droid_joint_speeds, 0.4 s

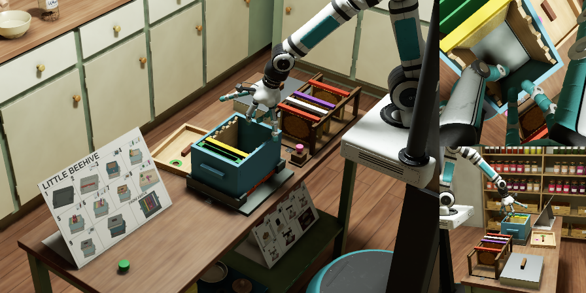R joints -31 7 129 -5 24 125, 472 236 211, 31 14 -94, 3 -99 -14, 28, tips 0 -22 147, 112 -37 129, 13 18 147, -13 18 146, -112 -36 129. Torso joints 690. Base. Camera -604 1850 1488, 49 -65 -58, -80 -60 0

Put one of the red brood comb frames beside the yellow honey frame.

[0.54, -0.32, 0.42, 0.54, -0.17, -1.00, 0.82, 0.000, 0.000, 0.000, 0.003, 0.000, 0.000, 0.000, 0.000, 0.000, 0.000, 0.000, 0.000, 0.000, 0.000, 0.000, 0.000, 0.000, 0.000, 0.000]
